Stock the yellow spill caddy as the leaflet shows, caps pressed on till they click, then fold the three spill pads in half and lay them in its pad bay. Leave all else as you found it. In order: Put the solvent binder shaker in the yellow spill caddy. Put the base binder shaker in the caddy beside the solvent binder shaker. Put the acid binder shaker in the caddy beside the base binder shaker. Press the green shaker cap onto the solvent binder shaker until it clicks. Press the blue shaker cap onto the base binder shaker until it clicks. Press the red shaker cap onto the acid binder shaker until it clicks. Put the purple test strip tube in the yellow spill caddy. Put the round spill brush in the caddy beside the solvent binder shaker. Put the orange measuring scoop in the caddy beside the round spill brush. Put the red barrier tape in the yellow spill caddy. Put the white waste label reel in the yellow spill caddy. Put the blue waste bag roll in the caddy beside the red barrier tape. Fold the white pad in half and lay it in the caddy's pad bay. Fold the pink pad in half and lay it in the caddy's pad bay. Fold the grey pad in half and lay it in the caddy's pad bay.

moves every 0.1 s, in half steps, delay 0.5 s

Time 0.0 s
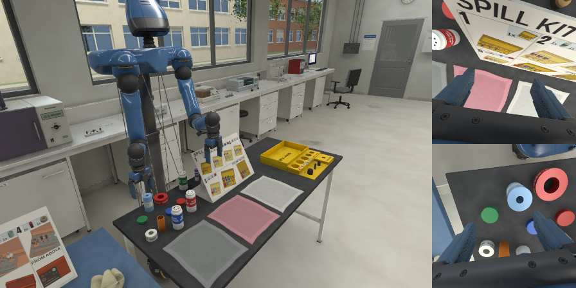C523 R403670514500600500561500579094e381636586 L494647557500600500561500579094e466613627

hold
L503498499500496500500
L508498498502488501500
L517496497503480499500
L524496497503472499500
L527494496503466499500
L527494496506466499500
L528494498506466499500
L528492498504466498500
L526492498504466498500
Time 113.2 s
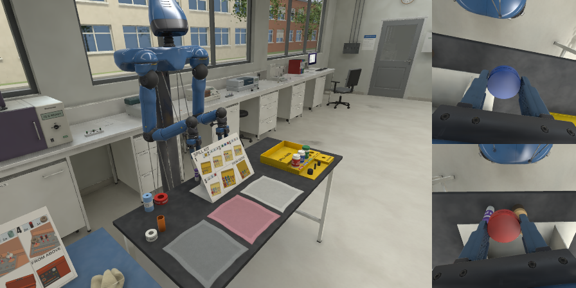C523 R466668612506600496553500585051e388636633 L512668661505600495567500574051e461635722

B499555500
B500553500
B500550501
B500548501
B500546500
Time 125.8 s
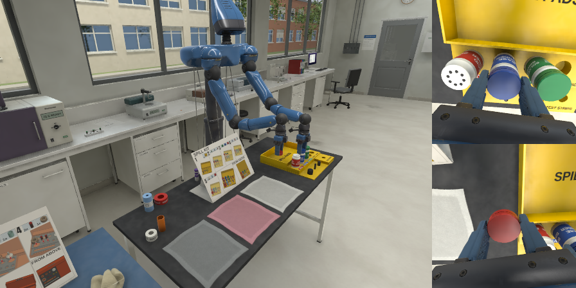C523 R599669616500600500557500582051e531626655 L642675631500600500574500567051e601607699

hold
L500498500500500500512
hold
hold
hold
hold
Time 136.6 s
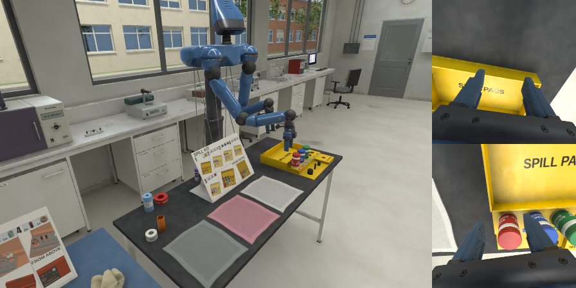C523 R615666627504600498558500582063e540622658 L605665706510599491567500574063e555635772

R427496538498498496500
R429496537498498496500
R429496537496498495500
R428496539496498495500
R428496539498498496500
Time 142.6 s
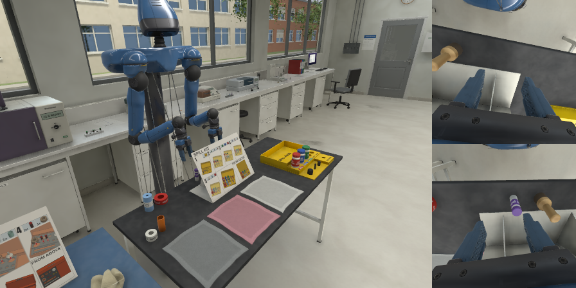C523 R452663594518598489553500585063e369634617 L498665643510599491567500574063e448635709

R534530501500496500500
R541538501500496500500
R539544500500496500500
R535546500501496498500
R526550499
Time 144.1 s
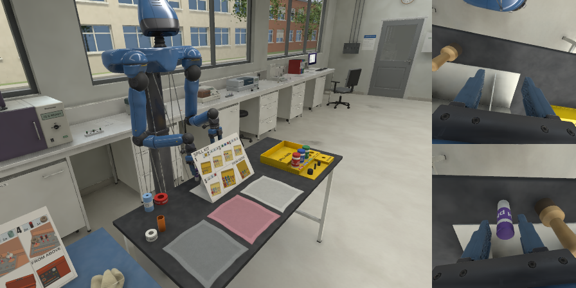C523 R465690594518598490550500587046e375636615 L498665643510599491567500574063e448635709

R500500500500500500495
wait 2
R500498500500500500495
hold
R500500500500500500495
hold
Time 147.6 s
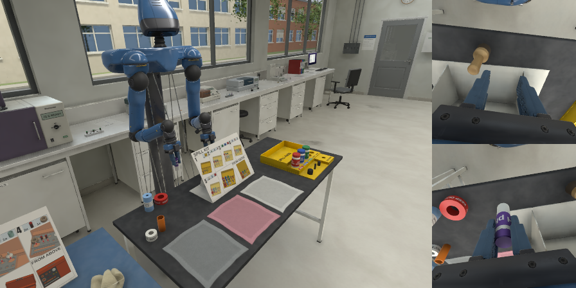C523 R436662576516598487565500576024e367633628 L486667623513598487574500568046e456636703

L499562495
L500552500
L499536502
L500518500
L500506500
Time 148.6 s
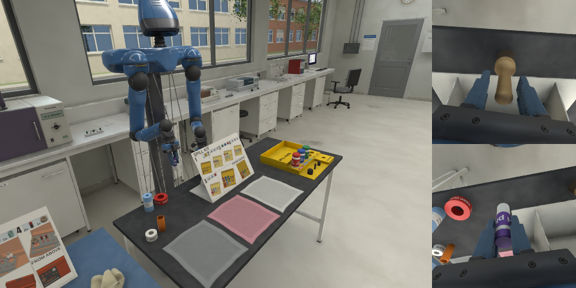C523 R435662575515598486566500575024e367633629 L479686610514598484576500565046e459636698

L501498503
hold
hold
L500500500
hold
L500500500500500500493
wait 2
L500500500500500500493
L500500500500500500493
L500500500500500500493
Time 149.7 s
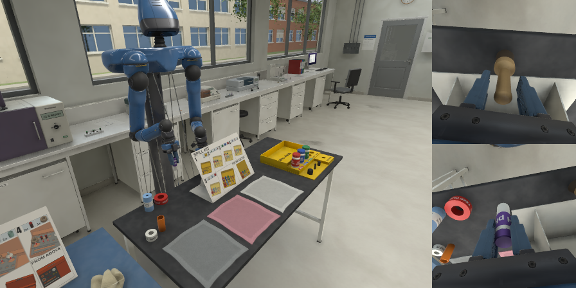C523 R435662575515598486566500575024e367633629 L480686610514598484576500565046e458636698

L500498500500500500493
L500498500500500500493
L500500500500500500493
hold
hold
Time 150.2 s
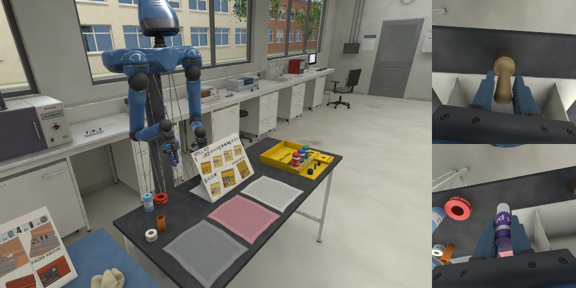C523 R435662575515598486566500575024e367633629 L480686610514598484576500565028e458636698

L500500500500500500493
L500500500500500500504
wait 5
L500482500
L501464503
L504448509
L510440518500498500500
L518448536500496500500
L527460553500492500500
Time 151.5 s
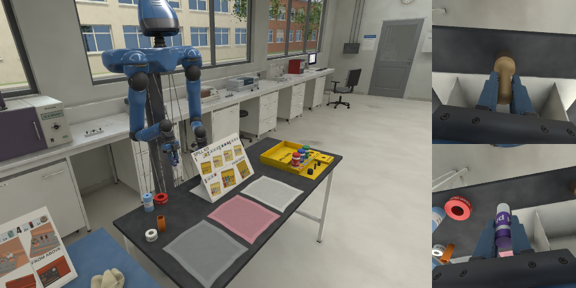C523 R435662575515598486566500575024e367633629 L480686610514598484576500565023e458636698

L533466561500492500500
L534468564502492501500
L534468564502492501500
L534468564500492500500
L534468564501492498500
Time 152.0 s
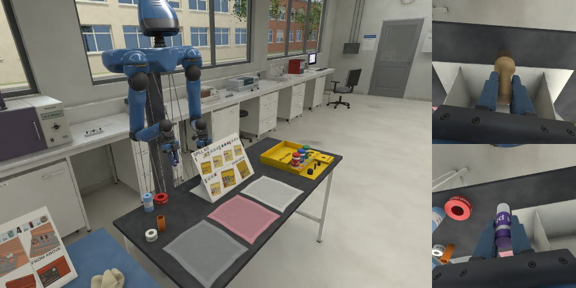C523 R435662575515598486566500575024e367633629 L482673614514598484575500566023e458636699

L532470560501492498500
L526476550500494500500
L520482537500496500500
L510490518
hold
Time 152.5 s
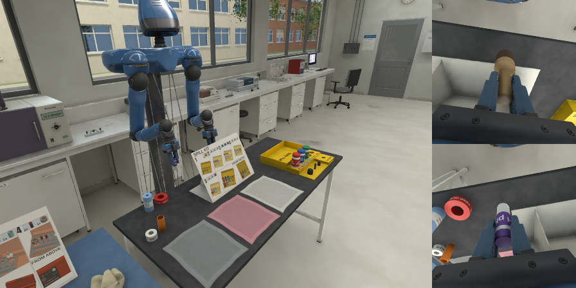C523 R435662575515598486566500575024e367633629 L491663632514598485570501571023e452635709

L500500500
L500500500
B500501500
B500503500
B500505500
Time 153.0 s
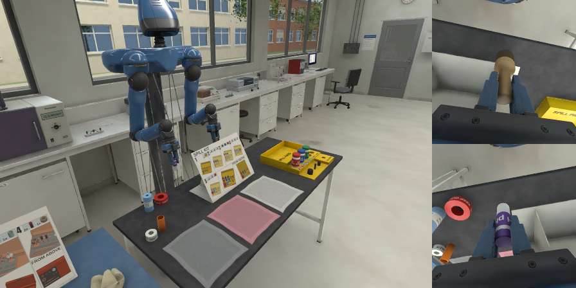C523 R435662575515598486566500575024e367633629 L497658644515598485567501575023e447634711

R502498501 B500509500
B500513500
B500517500
B499521500
B499525500
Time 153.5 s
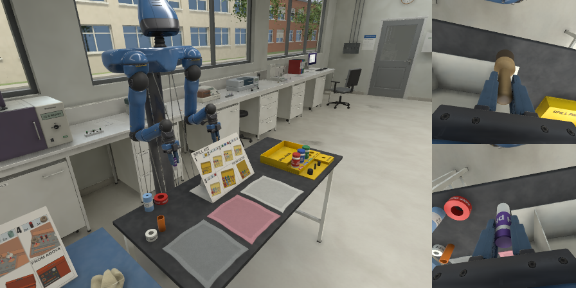C523 R435662576516598486566500575024e367633630 L498658644515598486567501575023e447634712

B500528500
B500530500
B499533500
B499537500
B500540500
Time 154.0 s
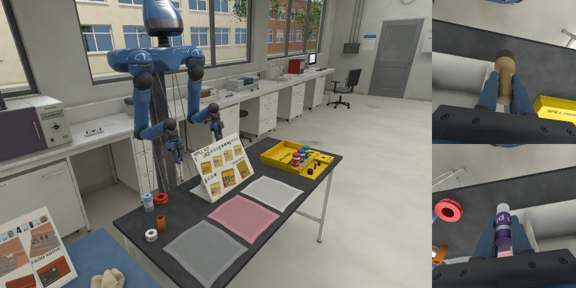C523 R441662582515598487566500575024e372633635 L504658651515598486567501575023e452634718

B500543500
B499545500
B499548499
B499550499
B499552500
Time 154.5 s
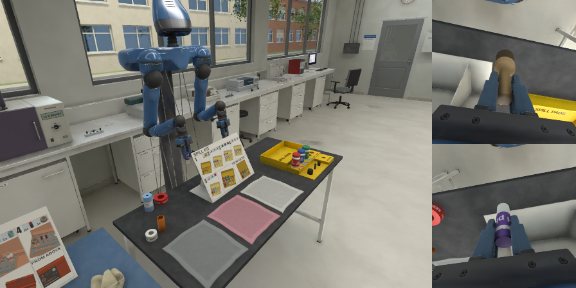C523 R453662596516598487566500575024e384633649 L516658665515598486567501575023e464634731

B499553500
B499555500
B499556500
B499558500
B499559500
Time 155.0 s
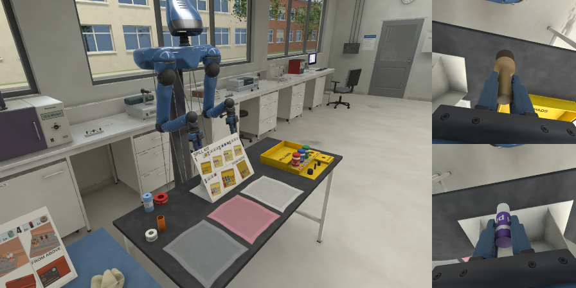C523 R470662617515598486566500575024e401633668 L533658685515598486567501574023e480634751

B499559500
B499559500
B499559500
B499559499
B499559499
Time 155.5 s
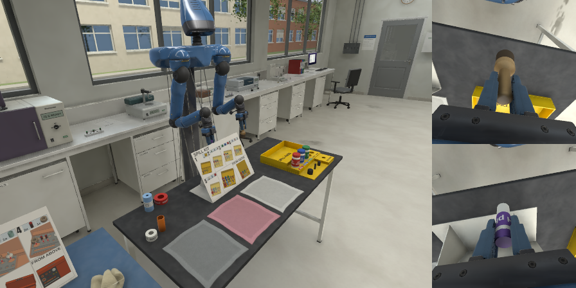C523 R491662640515598486566500575024e421633692 L553658709515598486567501574023e500634774

B499558500
B499557500
B499556500
B499555500
B499553500
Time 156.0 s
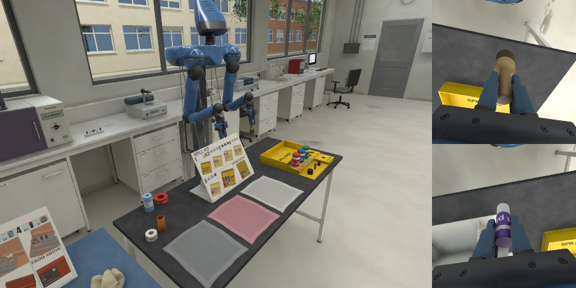C523 R512662665515598486567500575024e442633717 L575658734515598485567501574023e522634799

B500551500
B500549500
B499547500
B499545500
B499542500
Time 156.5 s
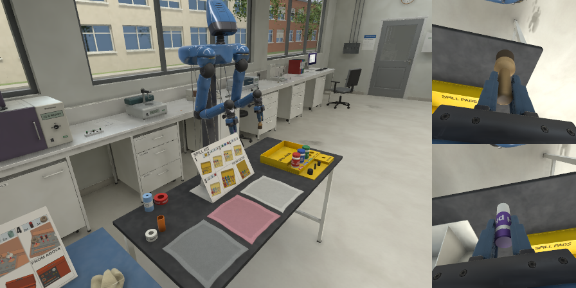C523 R533662689515598486567500575024e463633741 L595658758515598485567501574023e543634823

B499540500
B499537500
B500533499
B500530499
B500527500
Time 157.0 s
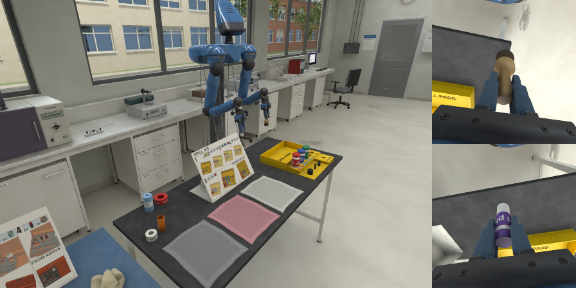C523 R550662709515598486567500575024e481633761 L613658777515598485567501574023e561634843

B500524500
B500519500
B499516500
B499512500
B500509500
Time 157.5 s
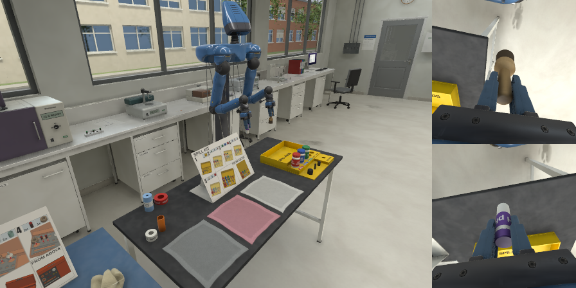C523 R563662724515598486567500575024e494633776 L625658792515598485567501574023e574634858

B500505500
hold
B500503495
B500507489
B500512481
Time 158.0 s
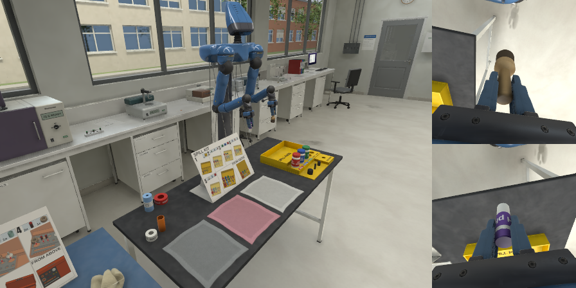C523 R569662731515598486567500574024e500633784 L631658799515598485567501574023e580634866

B499517475
B499522469
B500525463
B500528457
B500532451
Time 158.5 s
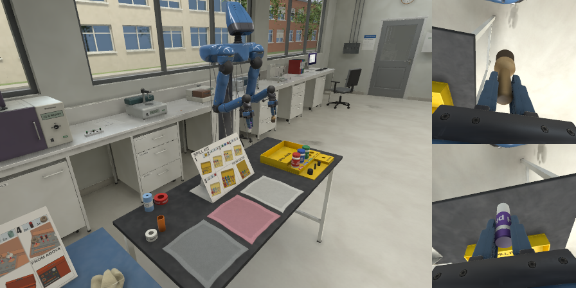C523 R568662731515598486568500573024e502633787 L632658798515598485569500573023e583634867

B500536446
B501539441
B501541437
B501544433
B501547429
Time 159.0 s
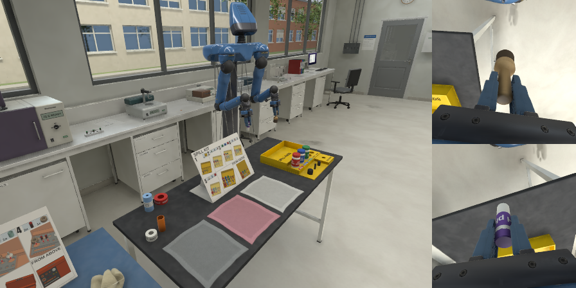C523 R564662739513598484578500563024e506633801 L637658796512598483578501562023e597634871

B501549425
B501551422
B501552421
B502553419
B502554418
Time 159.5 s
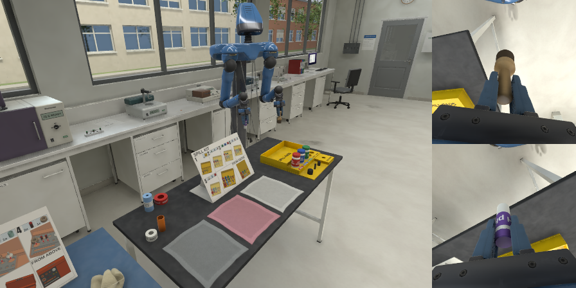C523 R560662752509598481591500542024e518633826 L645658790508598481591501542023e622634872

B502554418
B501554417
B502554418
B502553419
B501552420
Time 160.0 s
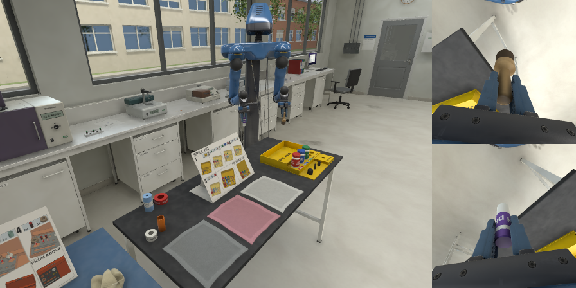C523 R559661770503598479599500513024e541633852 L651658780502598479599501512023e654634866

B501551422
B501549425
B501547429
B501544433
B501542436
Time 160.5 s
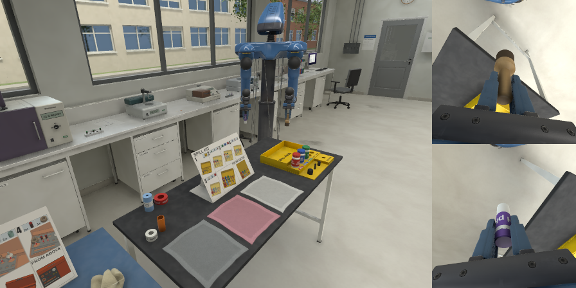C523 R564661787496598480598500481024e573633871 L655658768495598480598501481023e685634848

B500539440
B500536445
B500532451
B500529456
B499525462
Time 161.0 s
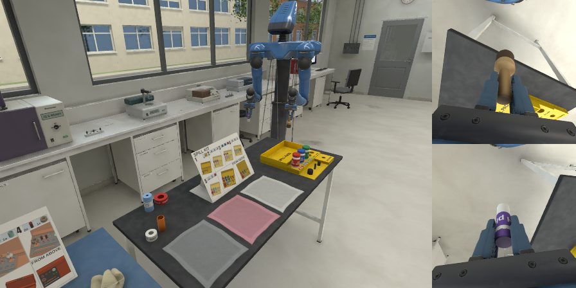C523 R573661800491598482589500455024e605633879 L655658757490598482589501454023e706634825

B499521468
B500517474
B500513481
B500508487
hold
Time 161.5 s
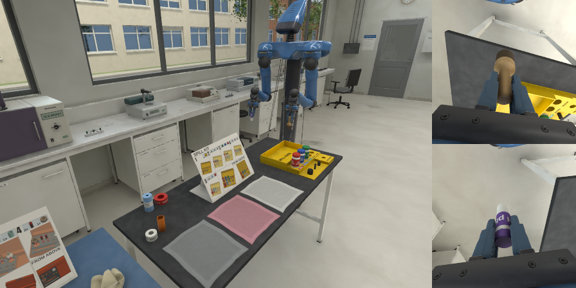C523 R581662807487598484579500438024e629633879 L653658749486598484578501438023e717634806

B500502499
B500506500
B500511500
B500517500
B499522500
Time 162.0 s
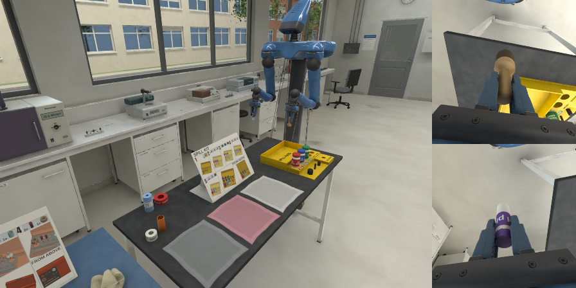C523 R585662810486598485573500432024e639633877 L652658746485598485573501432023e720634796

B500527500
B500531500
B500535500
B500539500
B500543500
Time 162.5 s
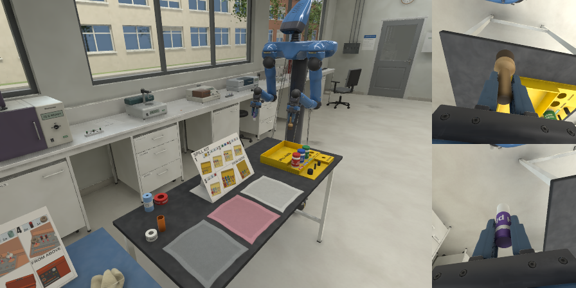C523 R588662807486598485574500432024e643633874 L655658743486598485573500432023e724634793

B500546500
B500549501
B500552501
B500554500
B500555500
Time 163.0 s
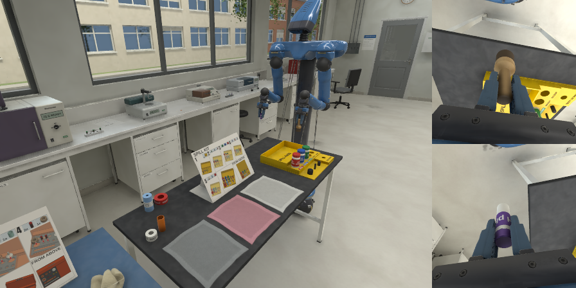C523 R602662794486598485574500432024e656633862 L670658730485598485573501432023e737634781

B500557500
B500558500
B500558500
B500558500
B500558500
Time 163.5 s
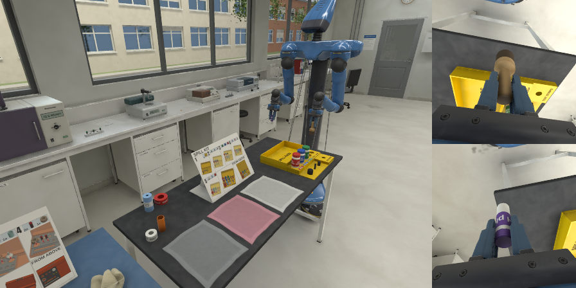C523 R624662774486598485574500432024e676633843 L691658710485598485573501432023e757634762

B500557501
B500555501
B500554500
B500551500
B500548500
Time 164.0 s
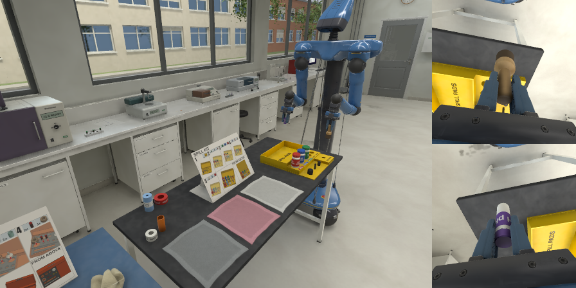C523 R648662752486598485574500432024e700633821 L715658688485598485573501432023e781634740

B500545500
B500542500
B500538500
B500534500
B500530500
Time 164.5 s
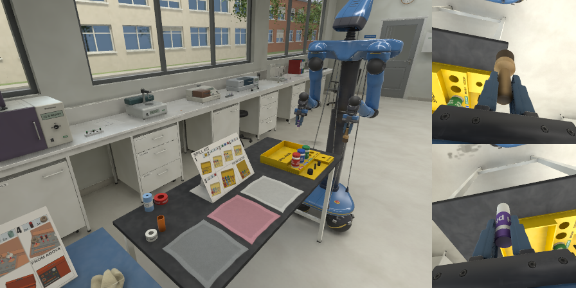C523 R670662731486598485574500432024e722633801 L737658668485598485573501432023e804634720

B500525500
B500520500
B500514500
B500509500
B500505500
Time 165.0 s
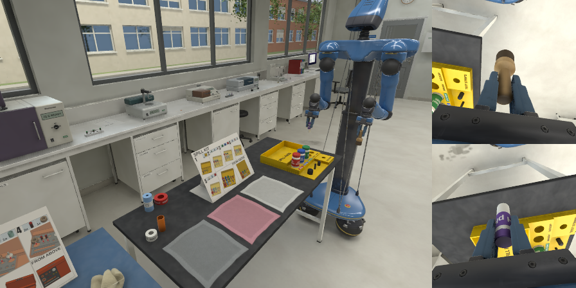C523 R686662717486598485574500432024e739633785 L753658653485598485573501432023e820634705

B500503498
B500504493
B500509486
B500515479
B501519472
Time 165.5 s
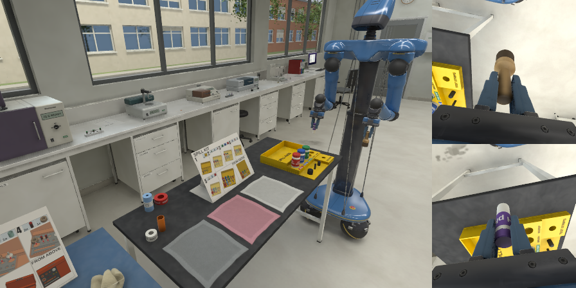C523 R692662711486598485574500432024e746633779 L760658648485598485573501432023e827634698

B501523466
B501526460
B501530454
B502533449
B502537444
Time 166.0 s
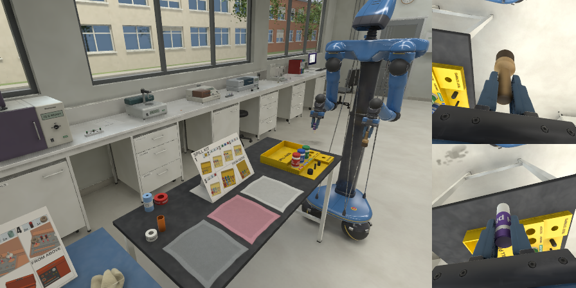C523 R694662713486598485570500429024e751633777 L758658646485598486570500428023e829634693

B503540439
B503543434
B503545431
B503548427
B504550424
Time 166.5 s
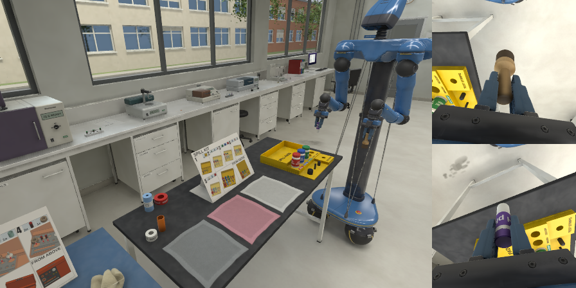C523 R702662717483598488557500418024e768633771 L754658640482598489557501418023e832634675

B505551421
B505552419
B504553419
B504554417
B505554417
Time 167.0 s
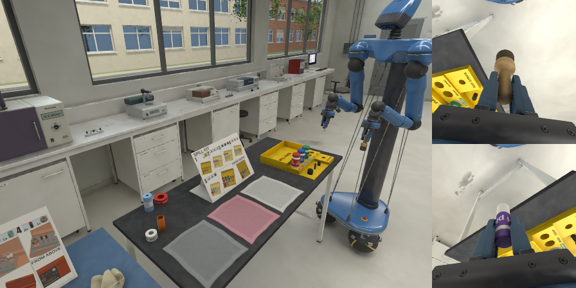C523 R716662719481598493533500406024e793633755 L746658632480598494533501406023e830634646

B505553417
B504553419
B504552420
B504551422
B504549424
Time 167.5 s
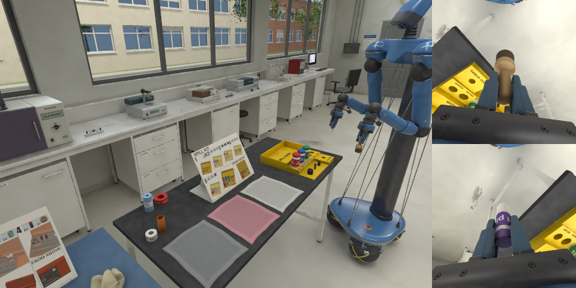C523 R732662718479598499502500400024e817633728 L733658625479598500502501400023e818634613

B504547427
B503545431
B503542435
B502540439
B502537444
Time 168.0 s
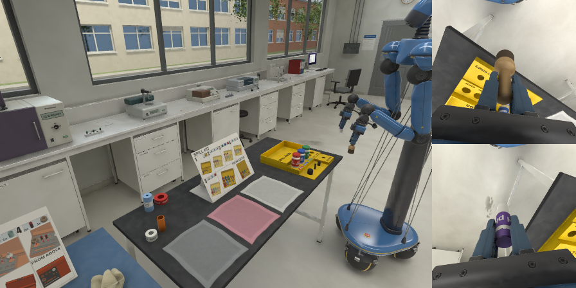C523 R747662712480598506471500404024e830633695 L719658623480598507471501404023e796634586

B502533449
B502529454
B501526460
B500522467
B500518473
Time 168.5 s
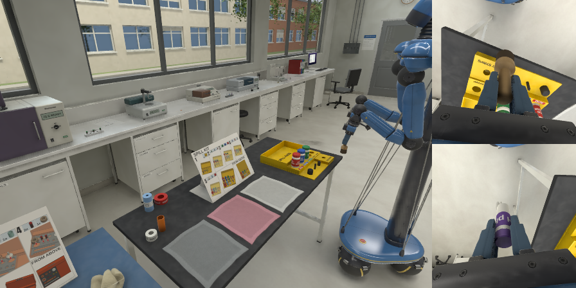C523 R757662703482598511448500415024e834633665 L708658625483598512448501415023e772634569

B500513479
B500509486
B500505493
B501504498
B502510500
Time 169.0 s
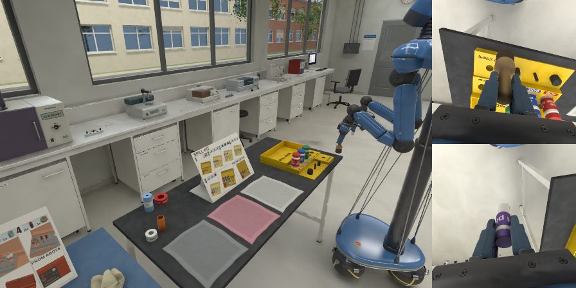C523 R762662697484598513435500424024e832633646 L701658627485598514435501424023e755634561

B503521500
B504533500
B504543500
B505550500
B506553500
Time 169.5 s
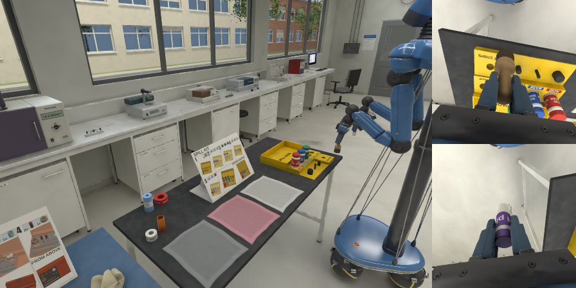C523 R763662695485598514433500426024e830633641 L699658628485598515432501426023e749634560

B507553500
B506552499
B506548499
B505542500
B504534500
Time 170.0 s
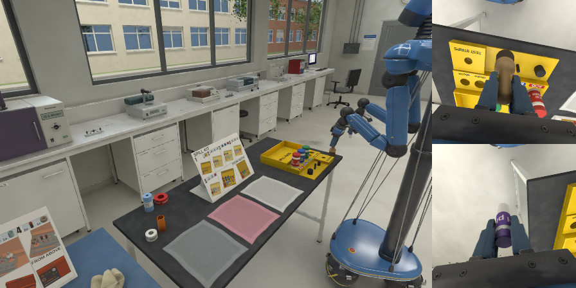C523 R746662681485598514432500426024e816633628 L683658613485598515432501427023e735634547

B503524500
B502514500
hold
hold
hold
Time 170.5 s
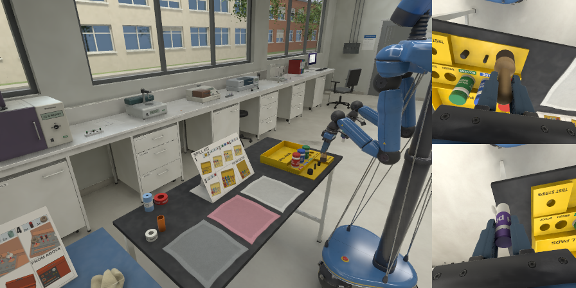C523 R726662664485598514432500426024e795633610 L662658596485598515432501427023e714634529

hold
hold
hold
R483504493500498500500 B500500500
R471510490500496500500
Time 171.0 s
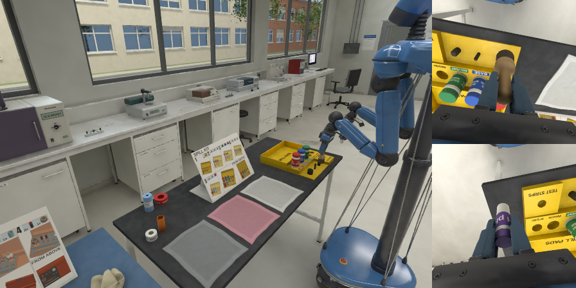C523 R722662661485598514432500426024e789633605 L659658593485598515432501427023e708634524

R458516490500494500500
R446522486500494500500
R437522481499494502500
R434522479499492502500
R437522478500492500500
